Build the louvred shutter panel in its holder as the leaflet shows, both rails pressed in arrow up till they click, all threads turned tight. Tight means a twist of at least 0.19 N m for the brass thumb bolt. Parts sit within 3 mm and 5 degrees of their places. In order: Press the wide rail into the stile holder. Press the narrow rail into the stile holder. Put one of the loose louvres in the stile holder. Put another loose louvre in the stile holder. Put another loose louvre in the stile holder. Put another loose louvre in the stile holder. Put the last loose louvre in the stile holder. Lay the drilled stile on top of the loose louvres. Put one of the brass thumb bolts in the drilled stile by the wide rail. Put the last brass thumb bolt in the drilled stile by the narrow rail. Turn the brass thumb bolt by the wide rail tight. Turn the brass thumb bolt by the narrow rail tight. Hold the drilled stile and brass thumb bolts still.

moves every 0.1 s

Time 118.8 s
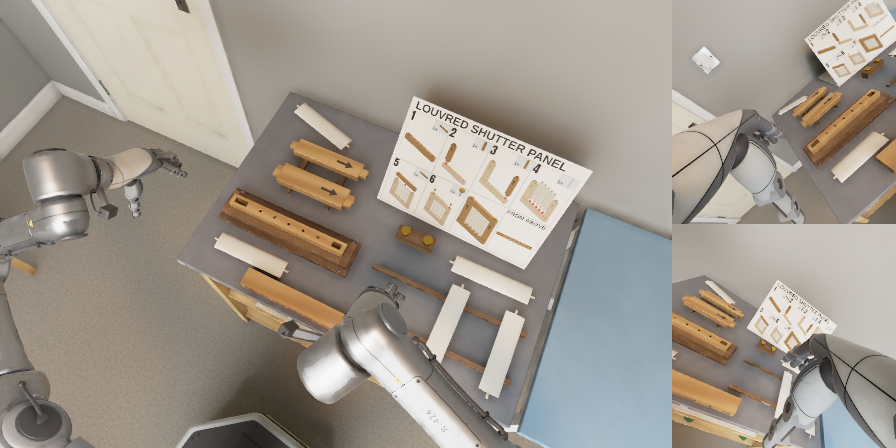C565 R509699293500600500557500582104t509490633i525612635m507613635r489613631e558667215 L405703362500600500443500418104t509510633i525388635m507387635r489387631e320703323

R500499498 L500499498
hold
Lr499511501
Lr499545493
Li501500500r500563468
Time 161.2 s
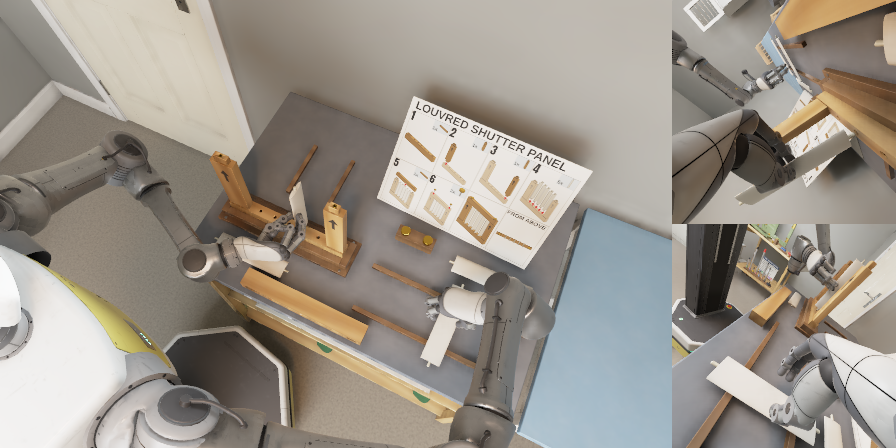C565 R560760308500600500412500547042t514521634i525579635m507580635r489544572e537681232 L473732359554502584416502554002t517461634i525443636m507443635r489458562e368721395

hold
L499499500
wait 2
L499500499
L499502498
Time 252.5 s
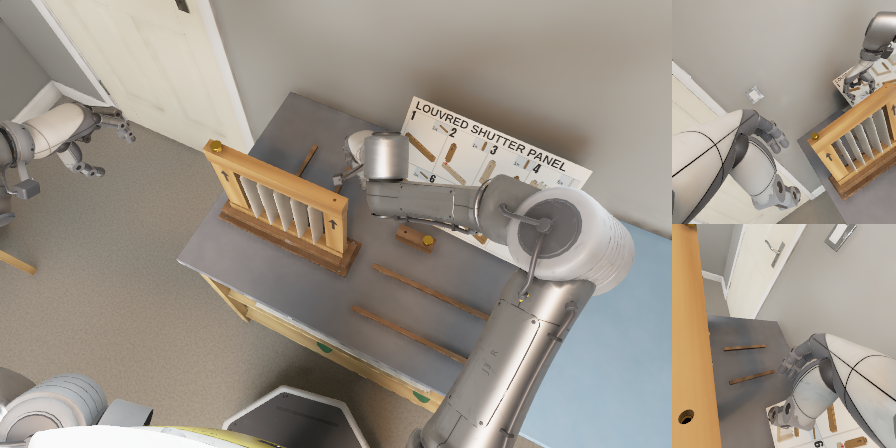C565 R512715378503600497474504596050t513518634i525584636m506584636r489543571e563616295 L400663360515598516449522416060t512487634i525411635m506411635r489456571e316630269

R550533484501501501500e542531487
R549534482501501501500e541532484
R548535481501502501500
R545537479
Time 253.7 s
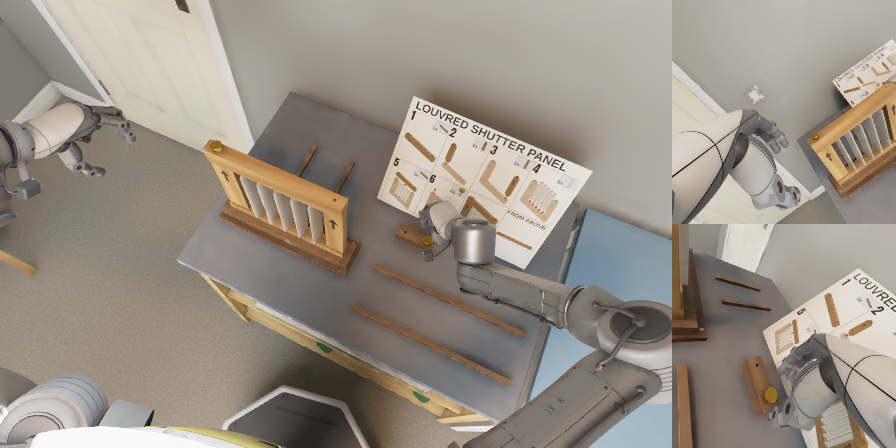C565 R554754359500600500477500597050t513518634i525584636m506584636r489543571e600654272 L400663360515598516449521416060t512487634i525411635m506411635r489456571e316630268

R500500499
hold
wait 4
R499499500
hold
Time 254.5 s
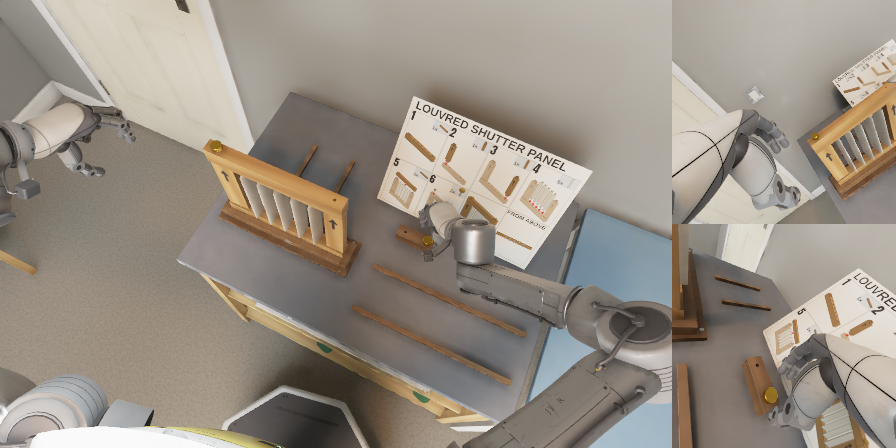C565 R554754359500600500477500597050t513518634i525584636m506584636r489543571e600654273 L400663360515598516449521416060t512487634i525411635m506411635r489456571e316630269

hold
hold
R500507499t501505500i500495500m500496500e497505505
R500513499t501506500i500494500m500495500 Le501501504
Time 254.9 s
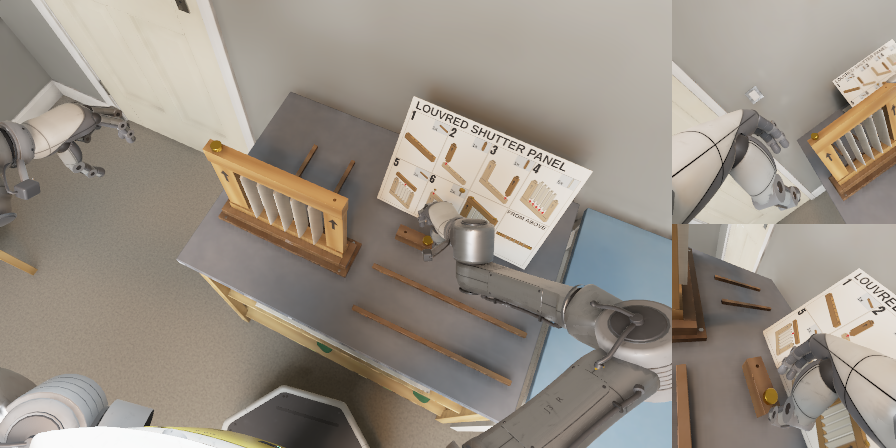C565 R554755359500600500477500597048t513519634i525583636m506583636r489543571e599655273 L400663360515598516449522416060t512487634i525411635m506411635r489456571e316630268

R500514499t501506500i500494500m500495500
R500511499501500500500t501505500i500493500m501495500
R500507499t501504500i500493500m501495500
R500505498t501504500i500493500m500495500
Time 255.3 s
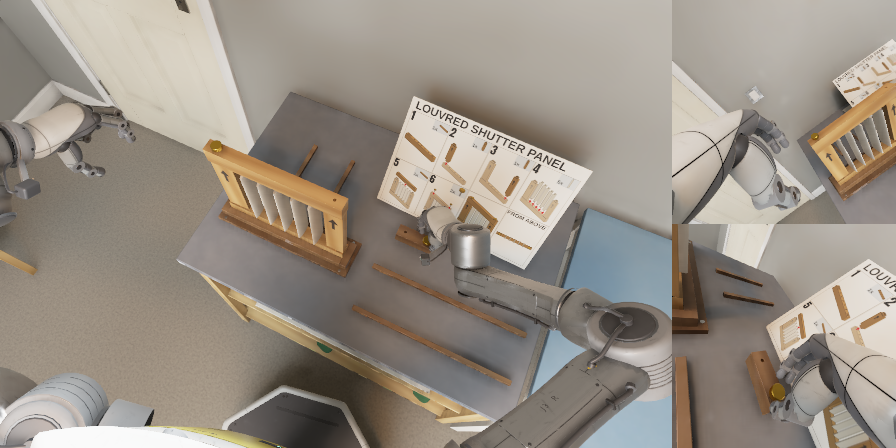C565 R554761359500600500477500597033t514526634i525573636m507576636r489543571e599660273 L400663360515598516449521416060t512487634i525411635m506411635r489456571e316631269

R500503498t501504500i500493500m500494500
R500501499t501504500i500493500m500494500
R500500500t501505500i500493499m500494500
Rt501505500i500493499m500494500
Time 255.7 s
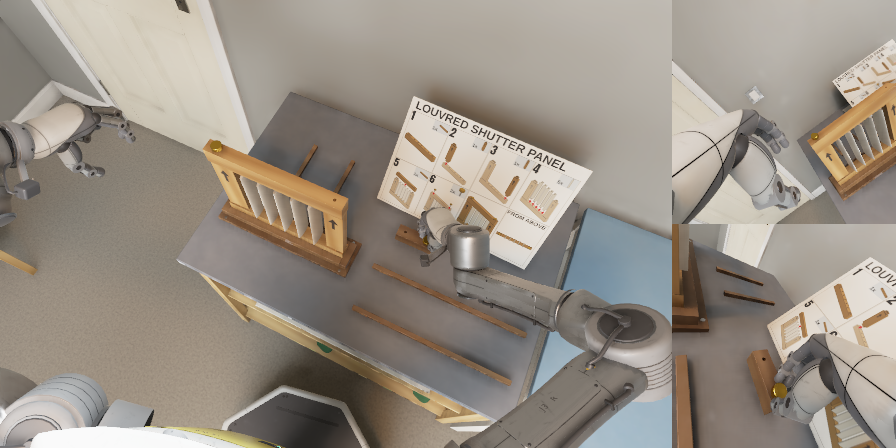C565 R553762359500600500477500597021t515530634i525566636m507569636r489543571e599661273 L400663360515598516449522416060t512487634i525411635m506411635r489456571e316631269

Rt500500499i500498500m500494500
Rm500494500
Rt501508498i499496498m500498498
Rt502514498i499494498m500497498r500500497
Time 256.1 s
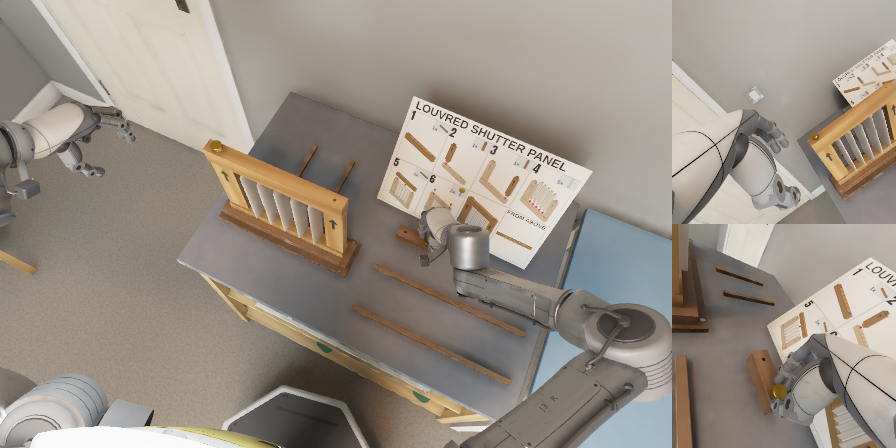C565 R553762359500600500477500597019t515529634i525564636m507565636r489543571e599661273 L400663360515598516449521416060t512487634i525411635m506411635r489456571e316631269

Rt502515497i499494498m499497497
Rt501513497r500500497
Rt501511497m499495498r500500497 L500498500499500500500t500498500i500502500m500502500
R500497499t501511497i499493498m500495498r500500497 L499494505497499500500t501495500i500505500m500505500
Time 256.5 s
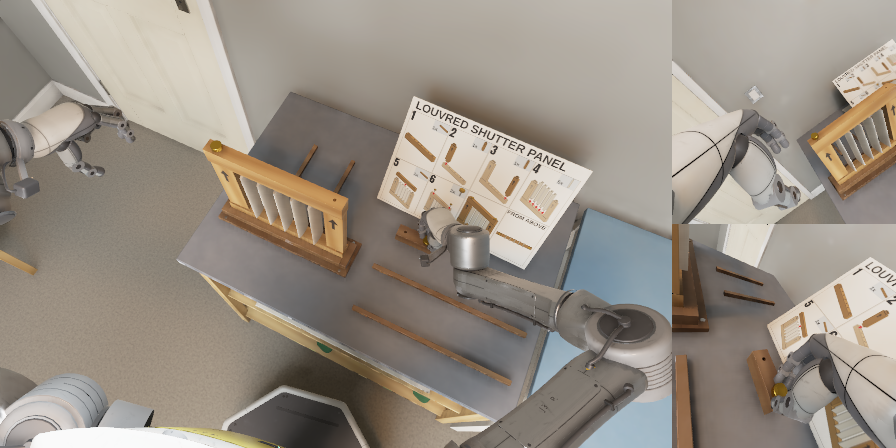C565 R553762359500600500477500597018t515531634i526564636m506566635r489543567e599661273 L400663360515598515450520416058t513486634i525412635m506412635r489456571e316631269

R500494499 L498490511494498500500t501492500i500508500m500508500
R500489499t501512497r500501497 L501490520490494500500t502490500i500510500m500510500
R500486499t501512497r500501497 L505494527486490501500t500499500i500501500m500501500
R500484499t501512497r500501497 L515503531484485504500t500495500i500502500m500502500r500500499
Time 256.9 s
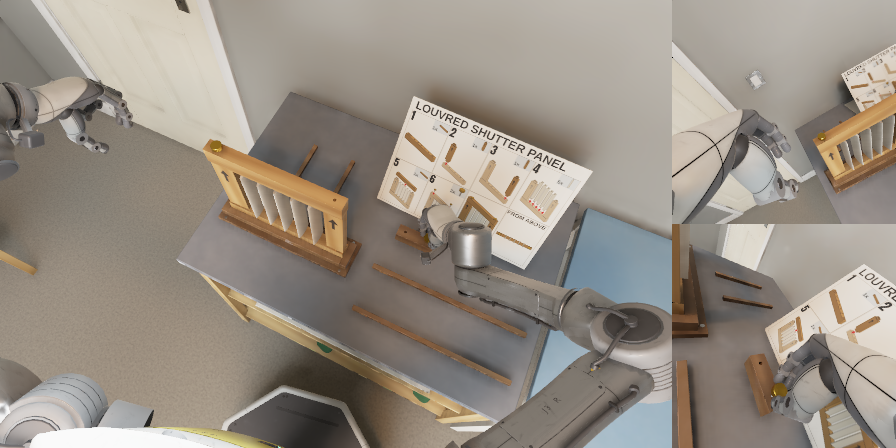C565 R553757359500600501477499597018t515531634i526564636m507566635r489544563e599658273 L401660370513599499460504409043t514479634i525420635m506419635r489456571e321626281

R500482499t501512497r500501498 L524513531485479506500t500500501i500502500m500502500r501500500
R497478500499499496500t501511497r500501498 L531522526490476507500t501497500i500505500m500505500e535484553
R492473502498498491500t501512497i498492497r500501498 L534527519495475507500t500499500i500501500m500501500e537486548
R486463504497496487500t501514497m500494498r500501499e474451524 L534529514499474507500t501492498i500503499m500503499r500500499
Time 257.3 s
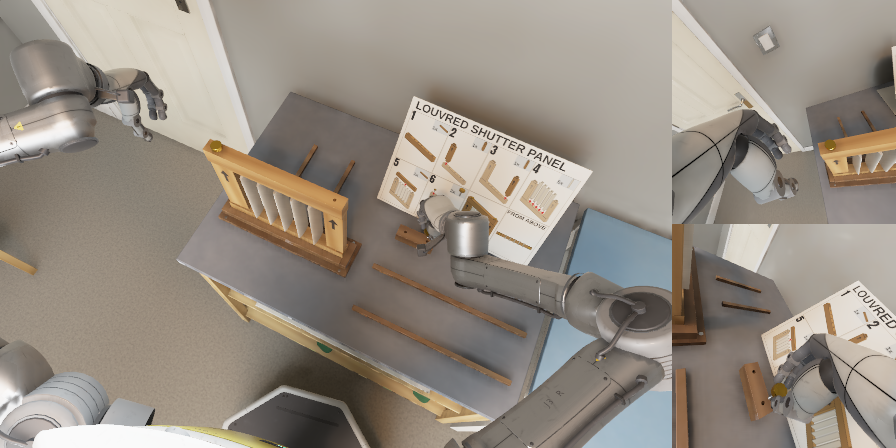C565 R552749360506600499476502597018t515531634i526564636m507566635r489545561e597647275 L412669379507599487490488401037t514476634i525423635m506423635r490456571e335619303

R484453506496494484500t501515496i498491497m500493497e468445524 L535530510502474507500t500499500i500502500m500501500r499500500
R482447506495491484500t501516496r500501500e470449517 L535530507505474506500t500499500i500501500
R480445504494488486500t501516496e469451513 L535529505506474505500t500496500i500503500m500502500r500500499
R477445502493485490500t501515496e470455509 L530524502506477504500t499500500i500501500m501500500r500500501
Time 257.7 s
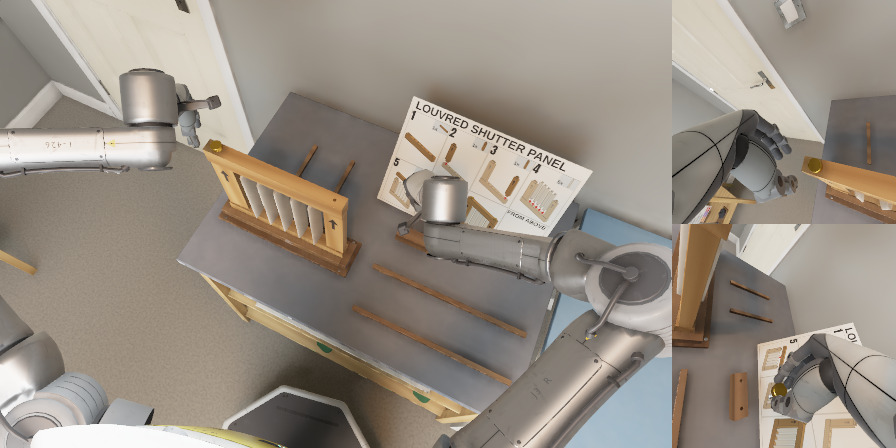C565 R544724363530595495463516591017t515531634i526564636m507565635r489547560e586625282 L428683384502600494534494406030t515472634i525426635m506425635r489456570e353617321

R474446501492482493500t501515496e469456506 L523518500506482503500t500495499i500503499m500503499r500500499
R472449498492480496500t501515496 L515512499504488502500t500503500i500498500m500500501r500500501
R469451496492477498500t501515496 L509506499502494501500
R467456495493475501500t501515496 L504503499501498500500i500498501m500499501
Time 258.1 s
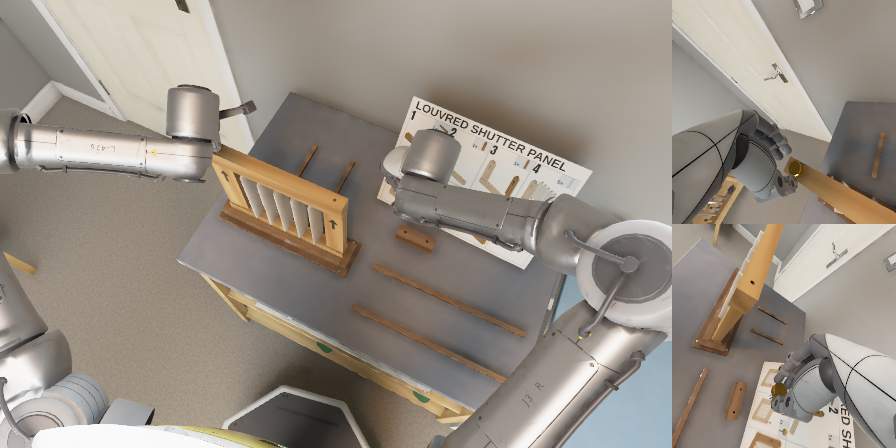C565 R533703362536593496437528573017t515531634i526564636m507565635r489547560e575608281 L434688385500600499548500412032t515473634i525425635m507425636r489456571e365618328

R466461493493474504500t501515496 Lt500501501
R468466491493473506500t501515496
R468470490493471508500t501515496
R468475490494471509500t501515496
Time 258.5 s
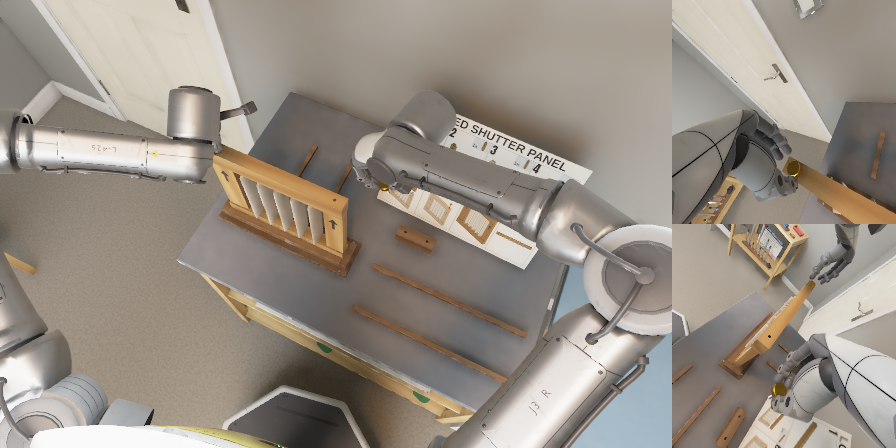C565 R520691359529596500414527543017t515531634i526564636m507565635r489547560e575608281 L434688385500600500548500412033t515474634i525425636m507425636r489456571e365618329

R468480490494471510500t501515496
R468485490494471511500t501515496e496523519
R470489490495471511500t501515496e493524521
R473493492496473511500t501515496e491526522
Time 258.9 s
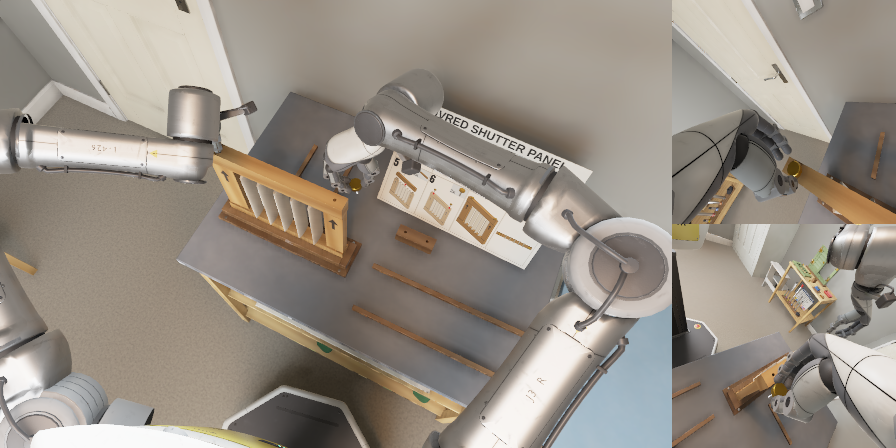C565 R504684355512599503401513495017t515531634i526564636m507565635r489547560e574616288 L434688385500600500548500412033t515474634i525425636m507425636r489456571e365618329

R477498493496475511500t501515496e489527523
R482501496496480509500t500515496
R488503498497485506500t500515496
R493503499498492503500t500515496
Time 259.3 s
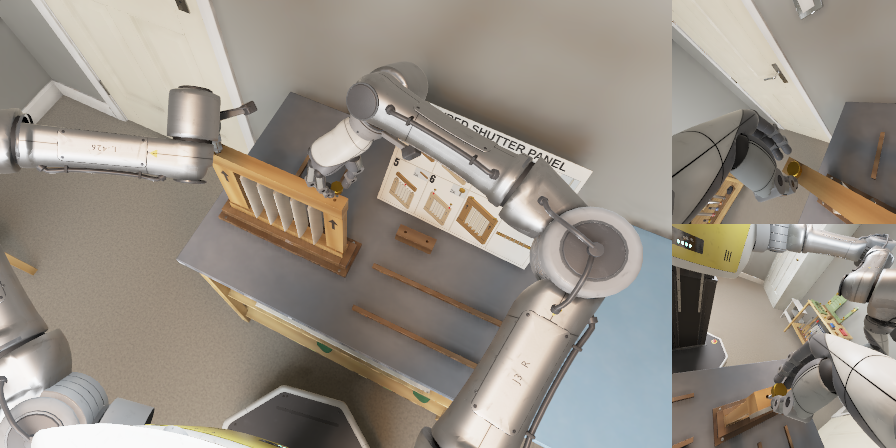C565 R497685354501600500405501468017t515531634i526564636m507565635r489547560e570625295 L434689385500600500548500412033t515474634i525425636m507425636r489456571e365618329

R497502499t500515496
Rt500515496m499494498 L500498498
Rt500515496
Rt500515496
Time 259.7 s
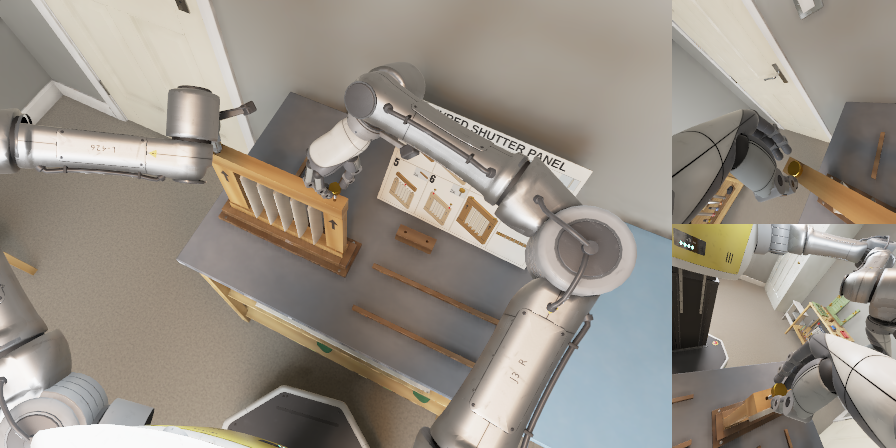C565 R496685354500600499406500467017t515531634i526564636m506565635r489547560e570627296 L434688385500600500548500412033t515474634i525425636m507425636r489456571e365618328

Rt500515496
Rt500515496
Rt500515496
R500500498t500515496
R500502498500500501500t500515496 L500503499
R500503498500500502500t500515496 L500507500501499500500
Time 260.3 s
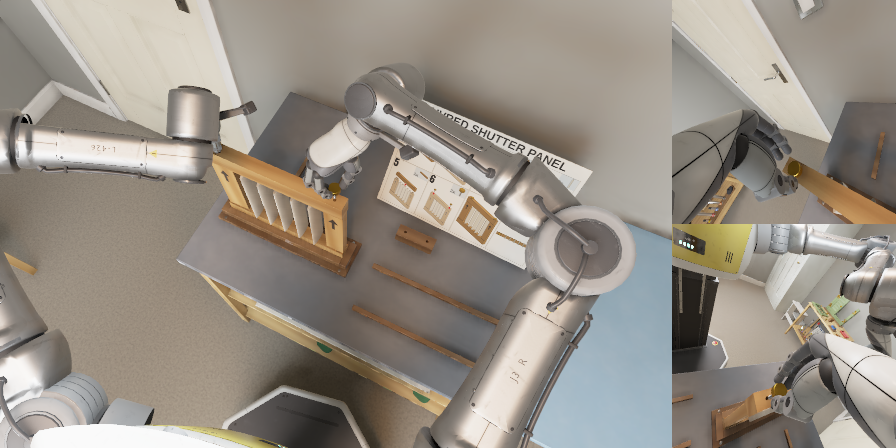C565 R496686354500600499405500467017t515531634i525564636m506565635r489547560e570627296 L434689385500600500548500412033t515474634i525425636m507425636r489456571e365618329

R501503498t500515496 L500509501
R501502498t500515496 L500509500500500500500
R500501498t500515496 L500507498
R500501498t500515496 L500504498
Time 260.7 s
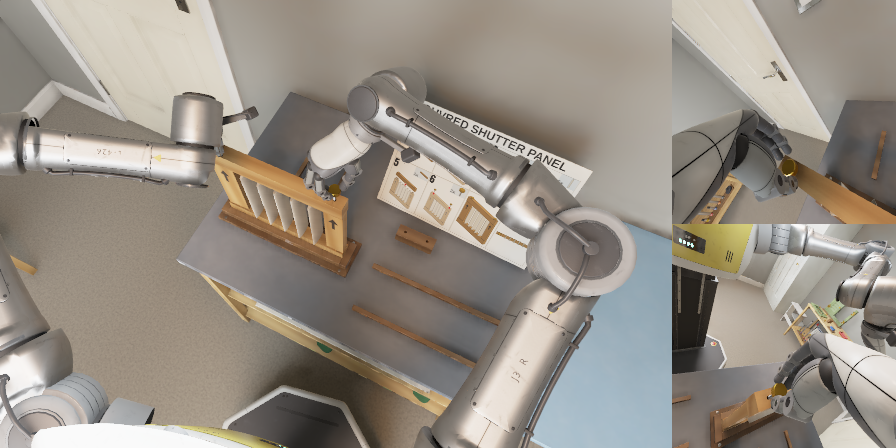C565 R496687354499600499405499467017t515531634i525564636m506565635r489547560e570628296 L434693386500600500549500413033t515474634i525425636m507425636r489456571e365620330

R500502498t499515496 L500502498
R501502499t499515496
R501503499t499515496
R500505498t499515496
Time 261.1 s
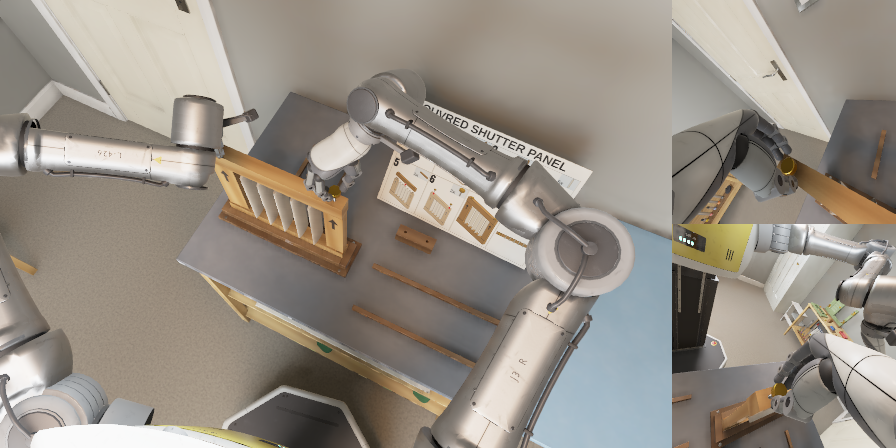C565 R496688354499600499406499467017t515531634i525564636m506565635r489547560e571629296 L434694385500600500549500413033t515474634i525425636m507425636r489456571e365621330

R500508498t499515496
R500508499t499515496
R500508499t499515496
R501507498t499515496e497504504
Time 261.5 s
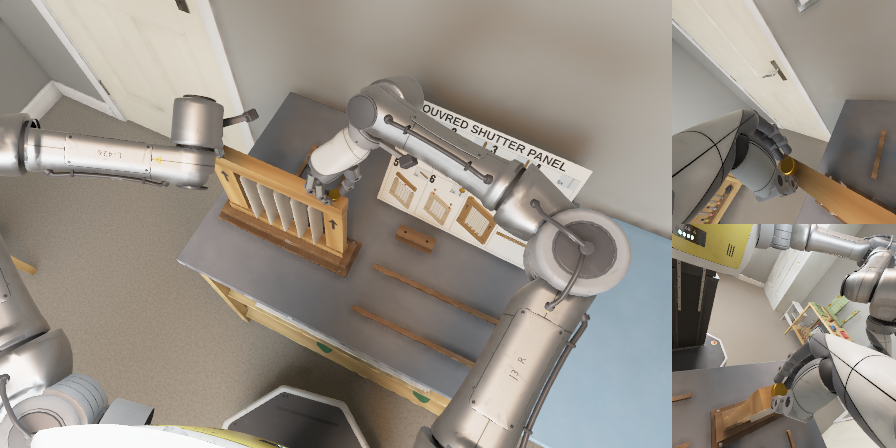C565 R496692354499600499406499467017t515531634i525564636m506565636r489547560e571631297 L434694385500600500549500413033t515474634i525425636m507425636r489456571e365621330

R501505498t499515496e497502503
R500503498t499515496
Rt499515496
Rt499515496
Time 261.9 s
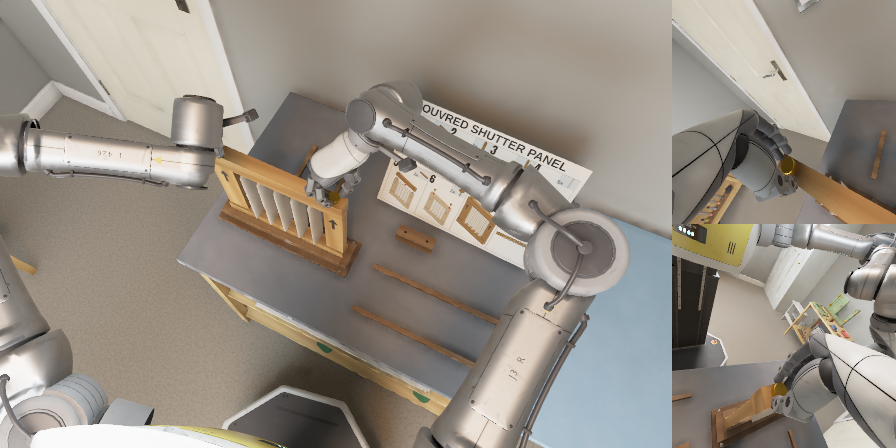C565 R496694354499600499406499467017t515532634i526564636m506565636r489547560e571631297 L434694385500600500549500413033t515474634i525425636m507425636r489456571e365621330

Rt499515496
Rt498515496
Rt498515496
Rt498515496
Rt498515496e500509503
Rt498515496e502516504
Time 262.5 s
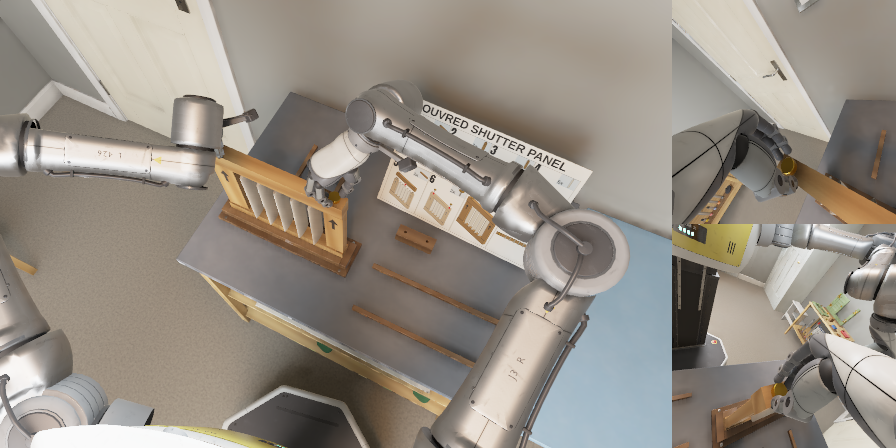C565 R496694354499600499406499467017t515532634i526564636m506565636r489547560e571632297 L434694385500600500549500413033t515474634i525425636m507425636r489456571e365621330

Rt498515496e503520504
Rt498515496
Rt498515496
Rt498515496
Rt498515496
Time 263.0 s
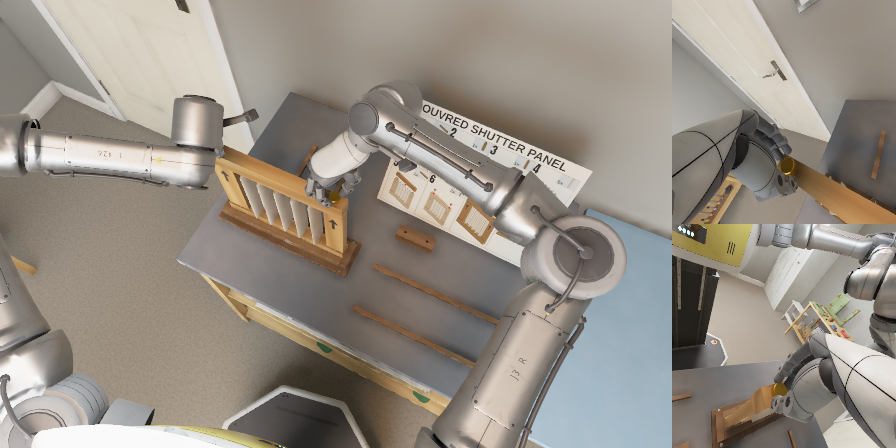C565 R496694354499600499406499467017t515531634i526564636m506565636r489547560e572636297 L434694385500600500549500413033t515474634i525425636m507425636r489456571e365621330

Rt498515496
Rt498515496
R501500499t498515495 Lt501496500i500504500m500504500
R501500500501500499500t497515495 Lt501494500i500506500m500506500
Rt497515495i499490496 Li500506500m500506500
R501500499t498518495i498489496m500492497 Lt501495500i500506500m500506500
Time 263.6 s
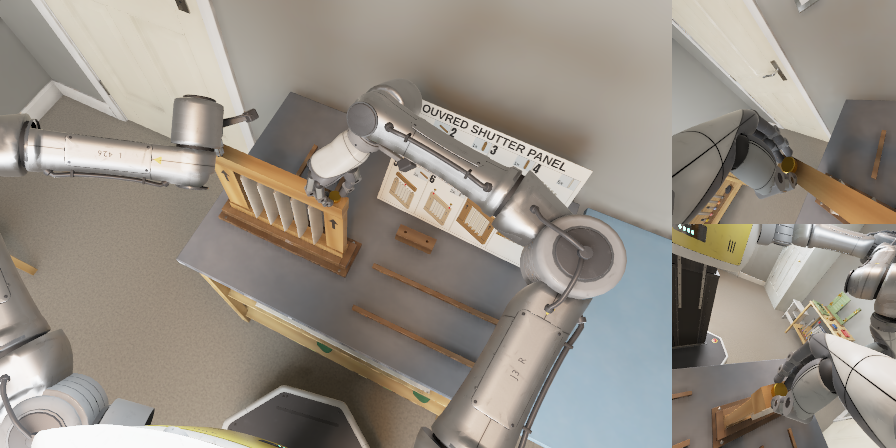C565 R496694354500600500405500467017t515531634i526564636m506565635r489547560e572636298 L434694385500600500549500413022t515469634i525430636m507430636r489456571e365621330

R501500499t498521494i498488496m500491496 L501500499500501500500t501496500i500506500m500505500
Rt498522493 Lt500497499i500503499m500502499
Rt498522493 Lt501488496i499507497m500506497r500500498
R501500499500501500500t498521494 Lt502479493i498510496m500509495r500500497
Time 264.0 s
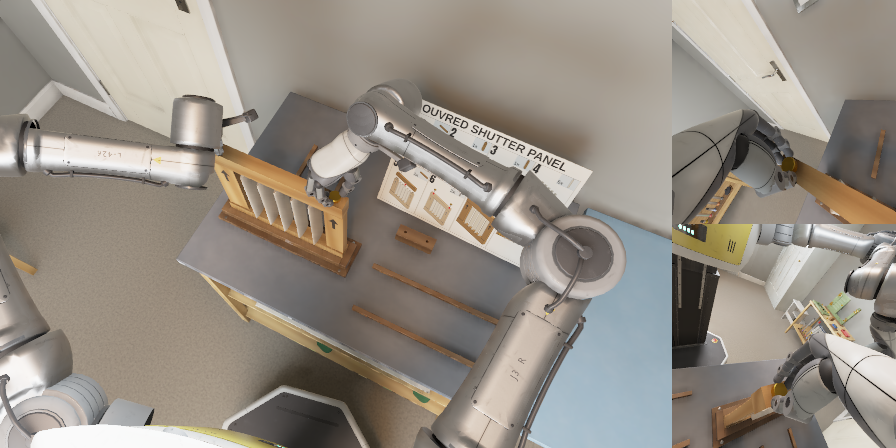C565 R496694354500600500405500467016t515532634i526563636m507565635r489547560e572636298 L434694386500600500548500412018t516467634i526432636m507433635r489456571e365621330

R501500499500502500500t498520494m500492497 L501500498500501500500t502476492i498512496m499511495r500500497
R501500498500503500500t498519494i498489496 L500499498500503500500t502476491i498513496r500500497
R500500498500507500500t497518495m500493497 L500499498500508500500t502476491m499511495r500500497
R500500497500515500500t497517495i497490496 L500499499500516500500t502476491i498514495r500500497
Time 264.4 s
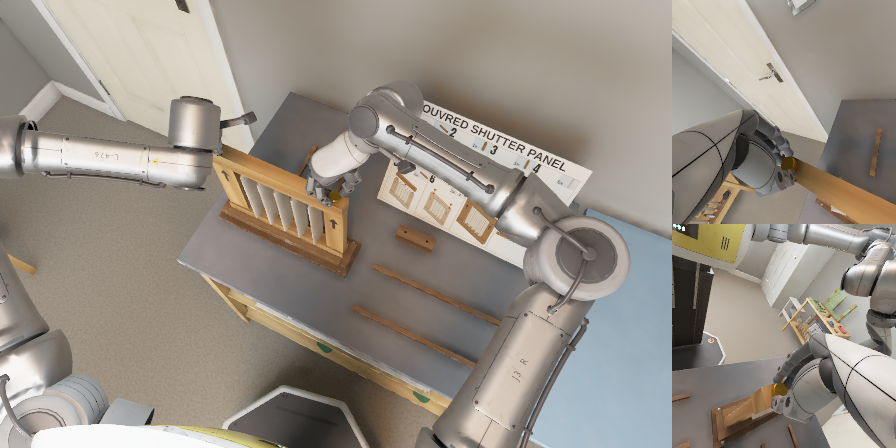C565 R496694354500600500404500473016t515532634i527563636m507565636r489547560e573636297 L434694385500600500543500410016t516465634i526432635m506434635r489456567e363622329

R500499497500526500500t497517495 L500498499500526500500t502477491r500499497e480504490
R500498495500539500500t497516495i498491497m500494497 L500497499500538500500t502477491r500499497
R499498494501544500500t497517495 L500497500501543500500t502476491m500510496r500499497
R499499495501541500500t497518495m499493497e500456479 L500496500501541499500t502476491r500499497e476506484
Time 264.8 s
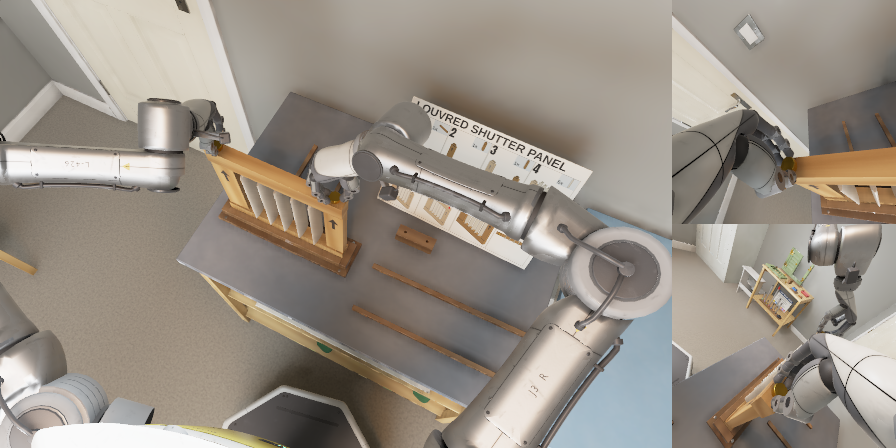C565 R496694354501600499401501517017t515532634i526564636m507566635r489547560e579625288 L434694386499600499501499400016t516466634i526433635m506435634r489455563e352624323

R499499497501538501500t498519494i498490496e487450483 L502496501500538499500t502475491i497512496m500508496e483502487
R500499499501535501500t498518494m499492497e475448487 L503496502501535499500t502475491r500499498e489501491
R500498499500532501500t498518495e482468493 L503496500501532498500t502475491r500499499e494499494
R500497500500530500500t498520494i497490497e501501500 L504496499500531499500t502475491
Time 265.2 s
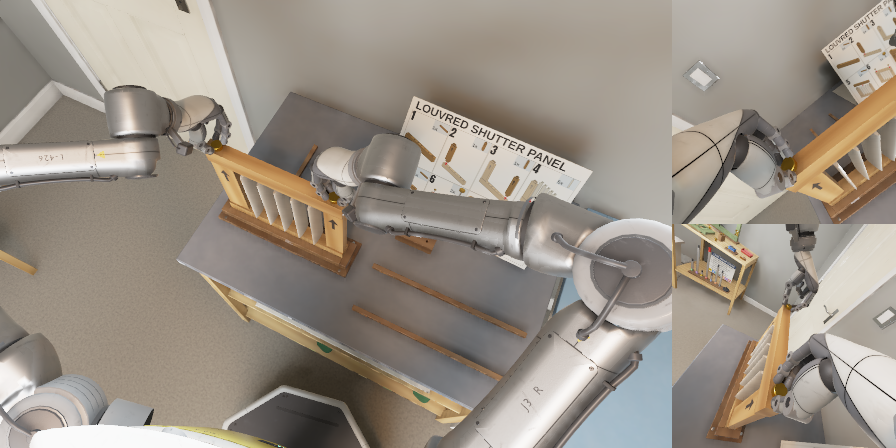C565 R496694354501600499429501570016t515531634i526563635m506565635r489547560e572606282 L434694386499600500443499418016t516466634i525433635m506436634r489454560e346624318

R501497500501533500500t498520493i497489496m500492496 L505496498500533500500t502475491i498513496
R503498500502538501500t498521494 L505497497500537500500t502475491m501508497e503507506
R502498498502541501500t498519494i498489496m500493497 L503498496500540499500t502475491e502523513
R501499496501544500500t498519494i498490496 L502499495499544499500t502475491e508531520
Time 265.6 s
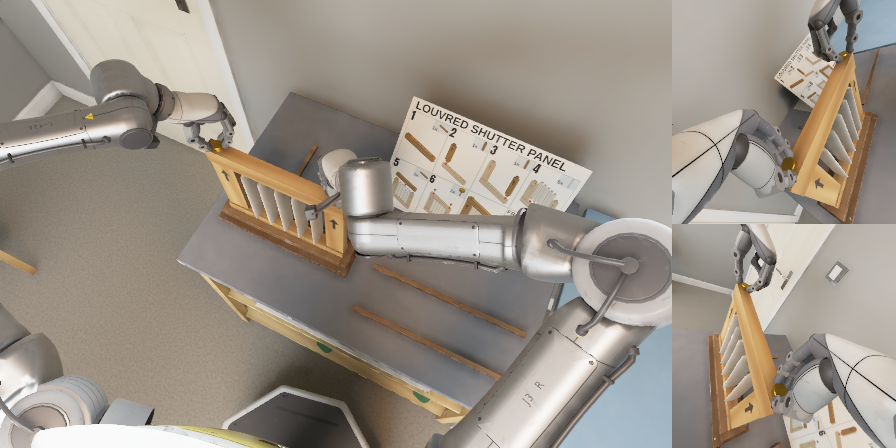C565 R496694355500600499476500597017t515531634i526563636m507565635r489547560e573610284 L434694386499600501409499459016t516466634i526433635m507435635r489454560e346628320

R500500495500547500500t497519494 L502500496499548499500t501475491e518528525
R500500496500549500500t497518494 L502499497499550499500t501476492i498512496e528523529
R500500496500549499500t497519494i497489496m500492497 L502499499499549500500t501477492
R500500496500550499500t498520494i497488496 L502499499499550500500t501477492m499508497
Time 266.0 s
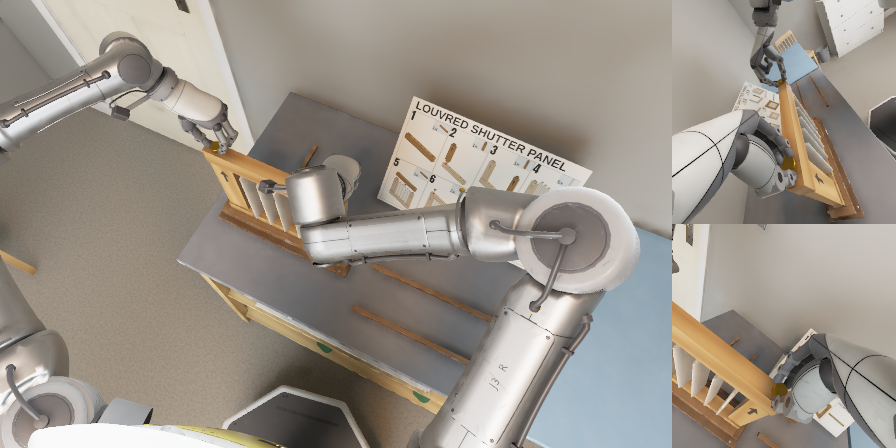C565 R496694354499600500538501593017t516532634i526564635m507565635r489547560e558606292 L434694385500600501402500521016t516466634i526433635m507435635r489454560e355638330

R499500496500550499500t498521493m499491496e447494520 L502499499499550501500t501478493e548515530
R499500497500549499500t498521493e448496517 L502499499499549501500t501479493i497512496
R500500498499546499500t498520494i498487495e451498514 L502499499499546501500t501479493e551504522
R500500499499537499500t497520494 L501499499500537501500t501480493
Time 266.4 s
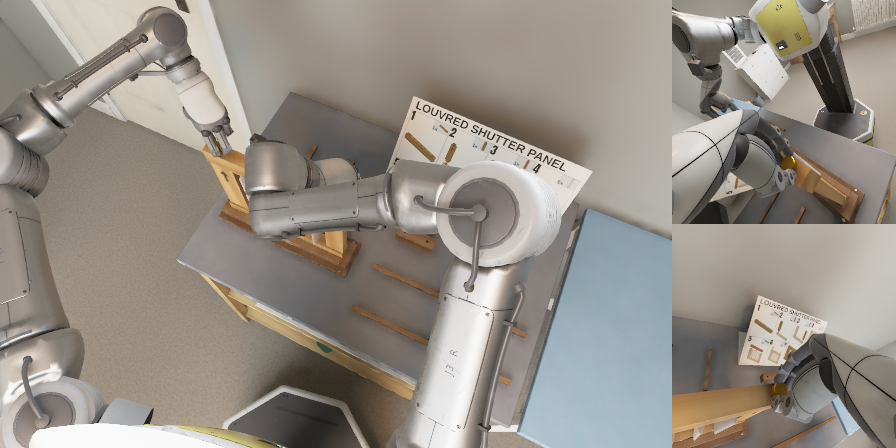C565 R496694354499600501594501535016t516532634i526564636m506565635r489547560e538603298 L434694386501600500449501586016t516465634i526432636m506435635r489454560e373642340

R500500500499526499500t497520493 L501500499500526502500t501480493
R500500499499513499500t497520494 L501500499500514502500t501480493
Rt497521493i497488496 Lt501480493
R499500498500501500500t497521493m500491496 Lt500479493
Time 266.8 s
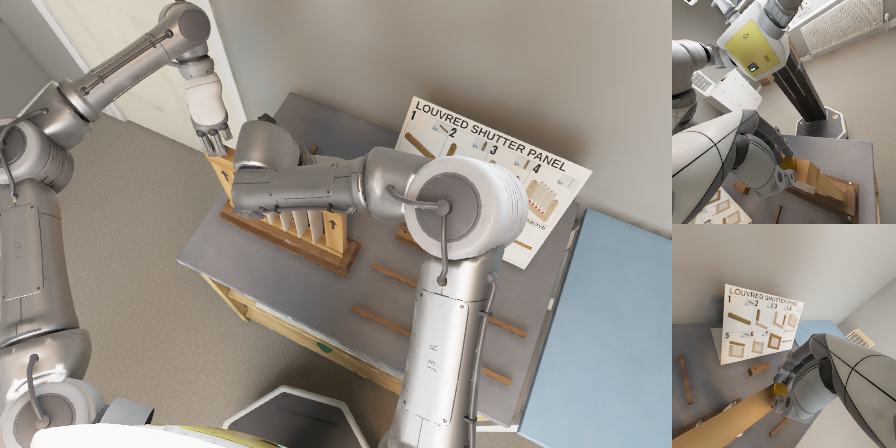C565 R496694354500600500599500512016t516532634i526563635m506565635r489547560e532604300 L434694386501600500471500596016t516465634i525432636m506435635r489454560e379642342

Rt497521493 Lt500479492
Rt497521493 Lt500479492
R500500499t498514496i498491497m500493498 Lt500485495i499510497m500506497
Rt499504499i499497499m500498499 L500499499t500496499i500503499m500502499
R500499499t500499500i500501500m499500500 Lt500501500i500499500m500499500
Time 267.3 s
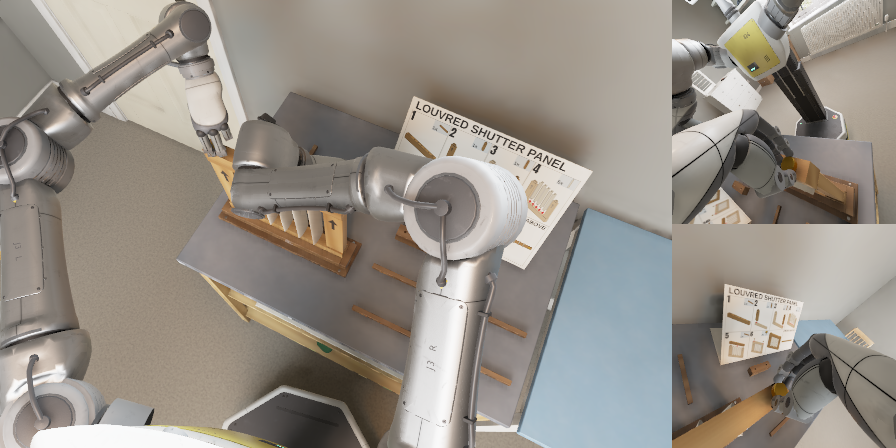C565 R496694354500600500599500512017t515532634i526564636m507566635r489547560e532604300 L434694386500600500471500596017t516466634i526432636m506434635r489454560e380642342

R500499499500499500500m500501500
R500499498i500501500 L500498498500499500500t500501500i499499500m500499500
R500497498500497500500t500499500m500501500 L500496498500496500500m500499500
R500494498500492500500t500497500i500503500m500503500 L501494498500492500500t500503500i500497500m500497500
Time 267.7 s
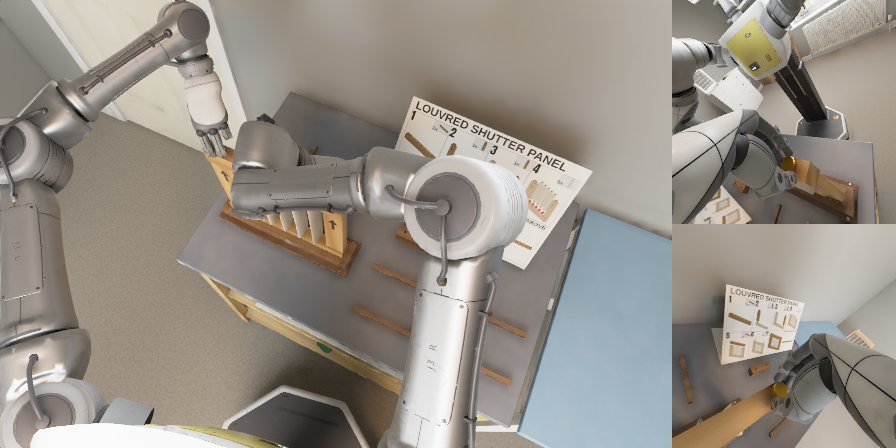C565 R496694354500600500599500514021t515530634i526566636m507568636r489547560e532604300 L434694386500600500469500595021t516467634i525429636m506432636r489454560e379642342

R500491497501481500500t499493500i500509499m500508499r500498504 L501491498500481500500t499506500i500493499m500492499r500501504e490493495
R500490496501469500500t499495500i500511499m500509499r500497507 L501490497500469500500i500495499m501492499r500503507e478491490
R501492495500458500500t500498500i499507500m500505500r500497507e534495487 L501491496501458500500m501495500r500503507e465491484
R502496496500450501500t500501500i499502500r500499506e545500485 L501494496501451499500r500501506e457490478
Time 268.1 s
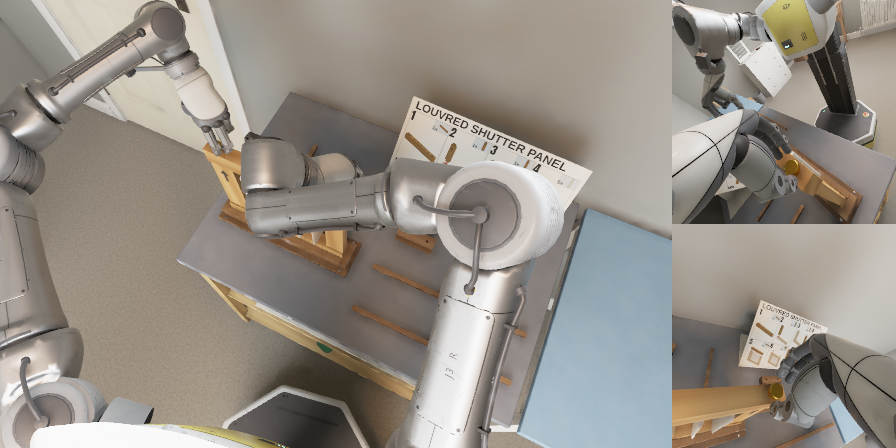C565 R495690353501600500583499555036t514525634i526577635m507577635r489544567e542600295 L434691386499600500431499573033t515473634i525424635m507424635r489456567e368638337

R503498498500447501500m500499500r500500504e553508483 L502496497500447499500i500501500m500501500r500500504e456488474
R504499500500447501500i500499500m500499500r500500503 L503497497500446499500m500501500r500500503e460485471
R504499502500447501500i500499500 L503498498501446499500
R503498502500447501500e548519481 L502498498502447499500
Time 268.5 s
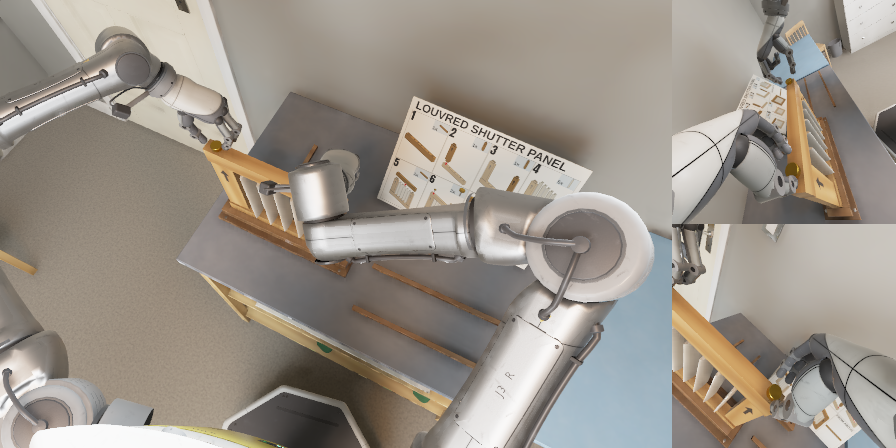C565 R496690354501600499518501598034t514526634i526576635m507576635r489543571e564605287 L435690385498600499400498501033t515473634i525425635m507425635r489457571e351631325

R501498502501452502500 L502497498502452498500e484475477
R500498503501457502500 L502497499502457498500
R499499501500460502500e510500491 L501497500501460499500
R499500498500463501500e498489493 L500498501501463499500
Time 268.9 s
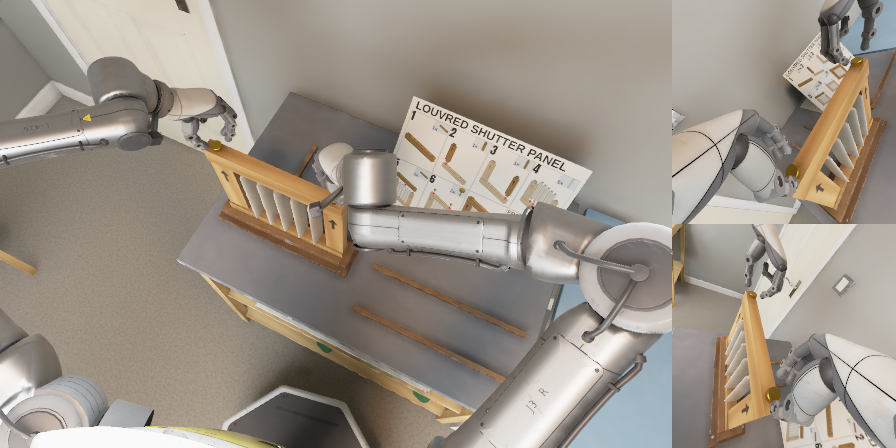C565 R496690355501600500459501591033t515526634i525575635m507575635r489543571e574607282 L435690385499600499417499444032t515473634i525425635m507425635r489457571e346622317

R499500495500465501500e497494498 L498498502502465499500
R499499495500466501500e511521506 L498499501502465500500
R500500497500464501500e523552515 L499500499501464500500
R503500497499462500500e523569521 L501500497501462500500
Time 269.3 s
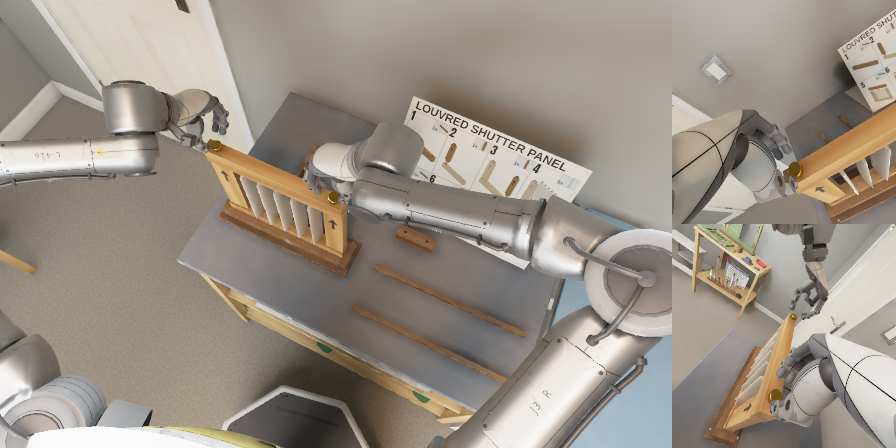C565 R494690353501600501414500551033t515526634i525575635m507575635r489543571e578615283 L434690386500600499465500406032t515473634i525425635m507425635r489457571e348622318

R505500498499458500500 L502500497500458501500
R505501501499452500500 L501501497500452501500
R502503501498454501500 L500503497501454501500e540492523
R500507501498464501500 L500506498501464501500
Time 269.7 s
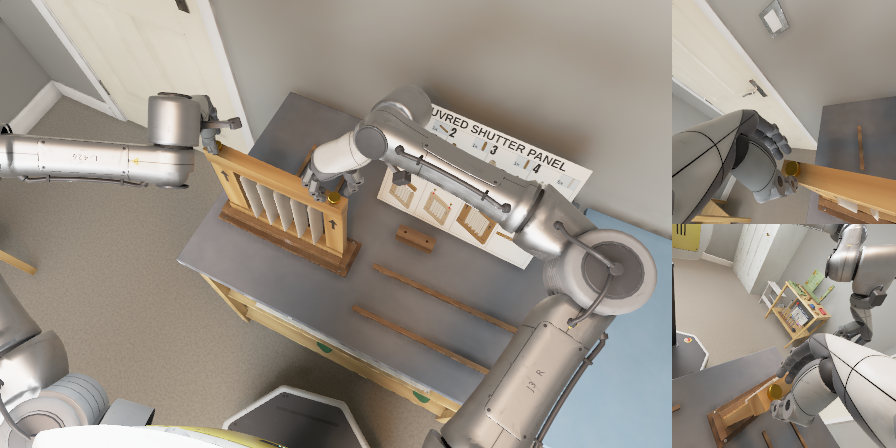C565 R496690354500600501401500486033t515526634i525575635m507575635r489543571e577637294 L434691386501600500531500405032t515473634i525425635m507425635r489457571e360619326

R500506500499478500500 L501504498500478502500
R500502498499491499500 L501501498500491502500
L501498497500498501500
hold
